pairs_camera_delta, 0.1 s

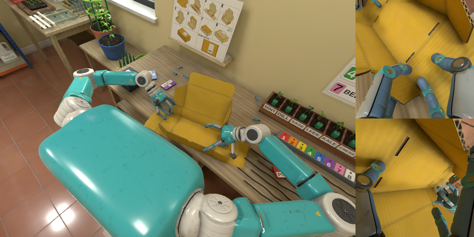R 163 76 798, -59 10 80, -57 -76 -33, 104, tips 0 -65 123, 95 0 110, 0 53 123, -96 0 108. L -41 -31 899, 57 76 32, -56 64 -52, 71, tips 0 43 123, 15 0 123, 0 -41 124, -15 0 123. Base. Camera 733, 3 -61 -79

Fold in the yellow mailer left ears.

R: position x=+2 y=+7 z=+5 rotation rx=-0.5 ry=-0.2 rz=-0.1 grip=+11 thumb thumb_x=+0 thumb_y=-3 thumb_z=+1 index index_x=-6 index_y=+0 index_z=+5 middle middle_x=+0 middle_y=+0 middle_z=+0 ring ring_x=+3 ring_y=+0 ring_z=+2 | L: position x=+6 y=+7 z=-4 rotation rx=-0.5 ry=-0.2 rz=-1.1 grip=+2 thumb thumb_x=+0 thumb_y=+0 thumb_z=+0 index index_x=+1 index_y=+0 index_z=+0 middle middle_x=+0 middle_y=-2 middle_z=-2 ring ring_x=-1 ring_y=+0 ring_z=+0
